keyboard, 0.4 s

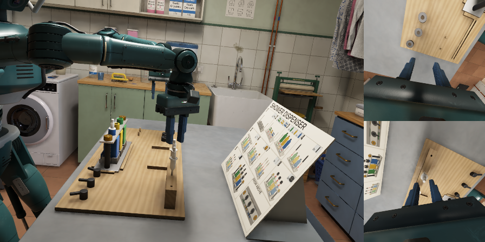R 7 250 741, 1 100 0, -80 1 -60, 26. L -78 244 1294, 0 100 -1, -99 0 -10, 47. Base. Camera 426, 3 26 97, 99 -10 0

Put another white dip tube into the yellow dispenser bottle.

R> d1 f34 s1
